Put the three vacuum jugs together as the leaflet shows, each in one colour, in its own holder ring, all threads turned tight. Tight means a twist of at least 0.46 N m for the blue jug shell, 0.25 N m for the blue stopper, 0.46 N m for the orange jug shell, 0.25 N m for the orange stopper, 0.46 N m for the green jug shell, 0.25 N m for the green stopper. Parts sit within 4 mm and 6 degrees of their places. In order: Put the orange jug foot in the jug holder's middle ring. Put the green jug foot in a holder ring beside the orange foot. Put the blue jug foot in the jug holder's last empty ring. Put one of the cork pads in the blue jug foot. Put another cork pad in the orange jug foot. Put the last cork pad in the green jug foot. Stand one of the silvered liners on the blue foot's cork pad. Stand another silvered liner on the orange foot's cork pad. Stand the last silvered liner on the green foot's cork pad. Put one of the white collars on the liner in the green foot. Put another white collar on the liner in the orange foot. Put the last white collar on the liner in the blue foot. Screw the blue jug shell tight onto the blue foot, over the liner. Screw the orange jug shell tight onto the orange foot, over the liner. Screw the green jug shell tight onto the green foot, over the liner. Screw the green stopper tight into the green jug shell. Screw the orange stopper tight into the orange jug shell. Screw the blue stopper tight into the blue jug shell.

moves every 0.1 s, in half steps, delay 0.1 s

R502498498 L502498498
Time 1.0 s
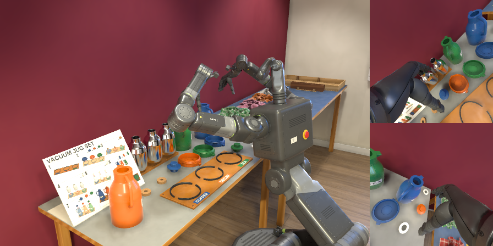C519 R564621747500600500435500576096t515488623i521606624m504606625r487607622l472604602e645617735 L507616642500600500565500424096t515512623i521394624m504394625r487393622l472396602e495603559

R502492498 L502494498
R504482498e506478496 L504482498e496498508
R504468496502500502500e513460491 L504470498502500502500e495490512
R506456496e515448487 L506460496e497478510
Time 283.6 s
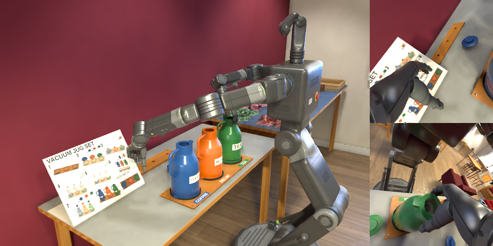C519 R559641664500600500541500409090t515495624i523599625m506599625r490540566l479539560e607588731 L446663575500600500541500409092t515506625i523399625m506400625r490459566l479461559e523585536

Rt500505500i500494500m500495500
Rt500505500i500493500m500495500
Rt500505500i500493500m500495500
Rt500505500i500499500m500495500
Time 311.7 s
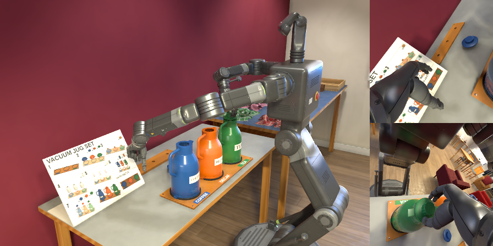C519 R560632663500600500529500404052t515513624i524580625m506580625r490540566l478539560e609581734 L446663575500600500541500409092t515506625i523399625m506400625r490459566l479461559e523585536

Rt500505500i500495500m500495500
Rt500504500i500495500m500495500
Rt500504500i500495500m500495500
Rt500504500i500495500m500495500
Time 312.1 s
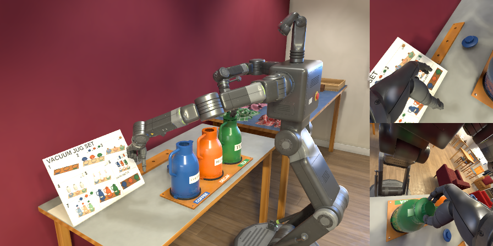C519 R560632663500600500529500404040t515518624i524574625m506574625r490540566l478539560e609580734 L446663575500600500541500409092t515506625i523399625m506400625r490459566l479461559e523585536

Rt500504500i500496500m500495500
Rt500504500i500496500m500495500
Rt500499500i500496500m500495500
Rt500501500i499500500m500499500
Rt501518496i499493498m500492497r500500498l501500499
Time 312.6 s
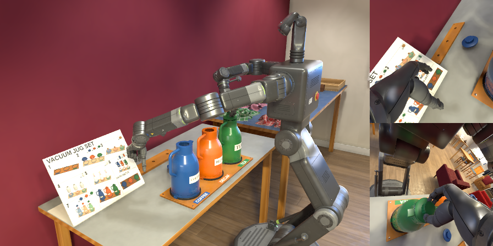C519 R560632663500600500528500404033t515520625i524568625m506568626r490540566l478539560e609580734 L446663575500600500541500409092t515506625i523399625m506400625r490459566l479461559e523585536

R502498502t503535489i498486496m500486494r500500497l501500497
R502498502500506500500t505544481i498480493m499480491
R504500500500526502500t504541482m499480491r500500497l501500497
R504502500500552502500t504542482i497478493m499478490r500500497l501500497
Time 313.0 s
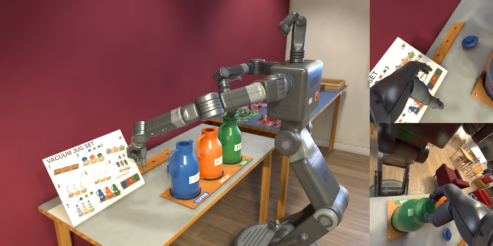C519 R560632663500600500525500403029t515524624i524567625m506568625r490540563l479539557e610580734 L446663575500600500541500409092t515506625i523399625m506400625r490459566l479461559e523585536

R504502500500580500500e552476533
R502502500500596500500r500500497l500500498
R502502500500590500500t506542481i496480493l500500498e541436519
R502502502500578500500
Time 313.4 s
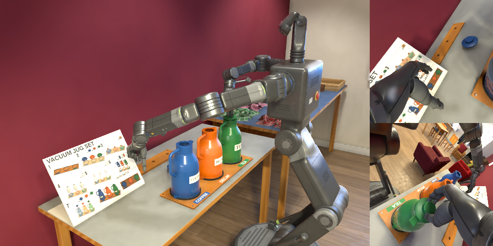C519 R560632663500600500469500405028t513524624i525566625m505568625r490540560l479539554e619576740 L446663575500600500541500409092t515506625i523399625m506400625r490459566l479461559e522585536

R502502502500572500500t507542481r500501498l500501498
R502502502500570500500e506446494
R504502502500566500500
R504502502502564500500i498479492r499501498l500501499
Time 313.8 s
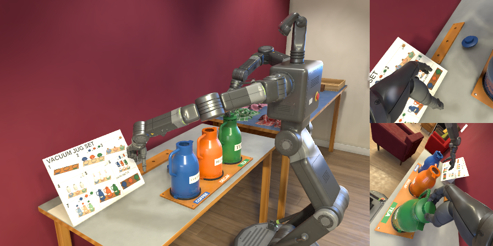C519 R560632663500600500427500432028t514524624i523567625m505568625r490541558l479540552e623564741 L446663575500600500541500409092t515506625i523399625m506400625r490459566l479461559e523585536

R504502502502570500500
R504502502502582500500
R504502502500594500500r500502499l500501500e442518468
R502502502500604500500
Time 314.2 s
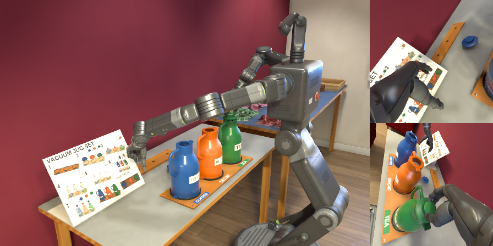C519 R560632663500600499403500478028t514524624i525567625m505568625r490542556l478541551e620564739 L446663575500600500541500409092t515506625i523399625m506400625r490459566l479461559e522585536

R502502500502612500500e402504432
R504502500502614498500
R504500500502616498500t508542482e405510412
R504500500502614498500e418486405
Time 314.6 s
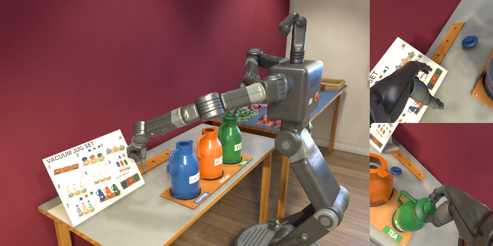C519 R560632663500600498415501553028t514524624i525566625m505568625r490543556l478542551e603566728 L446663575500600500541500409092t515506625i523399625m506400625r490459566l479461559e523585536

R506500500502610498500e436450404
R506500500502594498500e455452419
R504500500502576498500e467504450
R504500500502544498500e479534479
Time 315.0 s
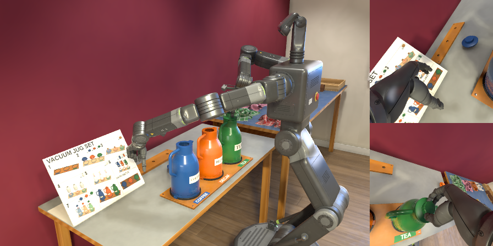C519 R560632663499600499471500596028t514524624i525567625m505568625r490543556l478542551e591560711 L446663575500600500541500409092t515506625i523399625m506400625r490459566l479461559e523585536

R504500500500518498500
hold
hold
Rt508542481i495479492
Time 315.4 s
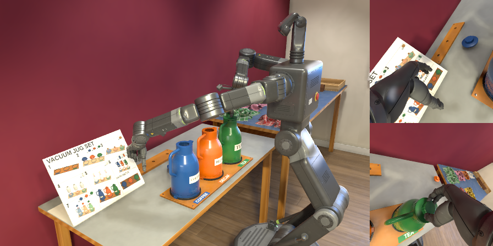C519 R560632663500600500484500599028t515524624i525567625m505568625r490543556l478542551e589564709 L446663575500600500541500409092t515506625i523399625m506400625r490459566l479461559e523585536

Rt504525492i497488496m500487495
R504498500t500502500i500498500m500499500
R504496500t499499500i501500500m500501500
Rt499498500i501501500m500501500
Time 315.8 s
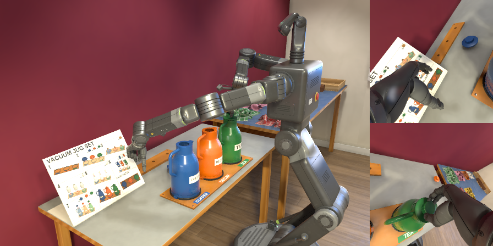C519 R560632663500600500484500599031t516523625i525568625m505569626r490543556l478542551e589564709 L446663575500600500541500409092t515506625i523399625m506400625r490459566l479461559e523585536

R504496500500490500500i501501500m500502500e502482498
R504498500500466500500t499498500i500501500m500502500e510460501
R502498502500438502500t500493500i500507500m500507500r500499502l500499501
R504500502500412500500t500490500i499512500m501511500r500498506l500499503
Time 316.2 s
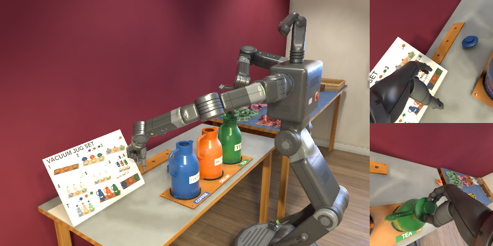C519 R560632663500600500469500595035t515521625i525571626m505572626r490543556l478542551e590560709 L446663575500600500541500409092t515506625i523399625m506400625r490459566l479461559e523585536

R504498502500394500500t500493500i499510500m501509500r500499504
R502498502500388500500i499504500m501503500r500497504l501499506
R502498502498386502500r500498504l501500503
R502498500498386502500l500500503e587496578
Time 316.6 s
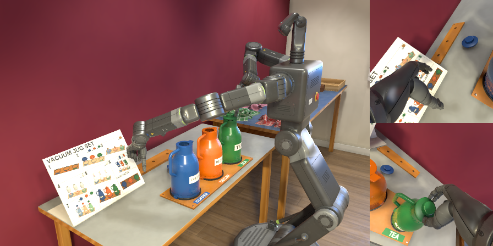C519 R560632663501600500413500549053t515513625i524581626m506581626r490540561l478540556e599556721 L446663575500600500541500409092t515506625i523399625m506400625r490459566l479461559e523585536

R504496500500390500500t500501500l500500502
R504496500500394500500r500500502
R502498500498404500500e558482532
R500498502496422502500r500501501
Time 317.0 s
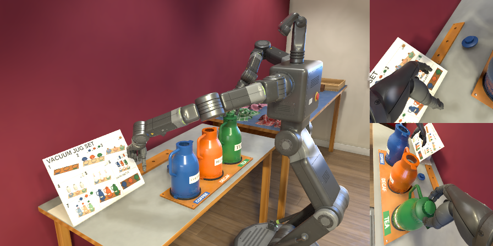C519 R560632663501600501404501474052t515513625i524581626m506580626r490539565l478540559e616555734 L446663575500600500541500409092t515506625i523399625m506400625r490459566l479461559e523585536

R500496502496438502500r500501501l501499501
R502498502498446500500
R500496502500450500500
R500496502500448502500e499534512
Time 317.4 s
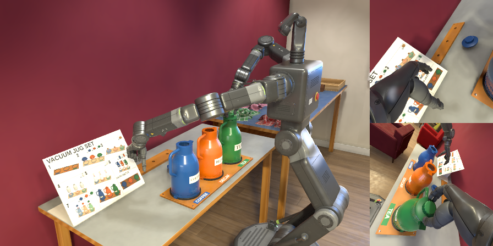C519 R560632663501600500425501434052t515513625i524580626m506580626r490540566l479539560e621549735 L446663575500600500541500409092t515506625i523399625m506400625r490459566l479461559e523585536

R500498500500444502500e502586532
R504500502498442500500e498608530
R504500502498440500500e491606517
R504498500500424500500e474608500
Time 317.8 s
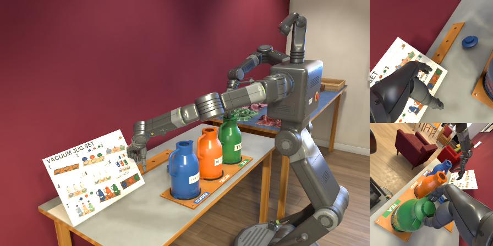C519 R560632663500600500455500410052t515513625i524580626m506580626r490540566l479539560e621562739 L446663575500600500541500409092t515506625i523399625m506400625r490459566l479461559e523585536

R502498498502404500500
R502498498500408500500
R502498498500424500500
R504498500500454500500
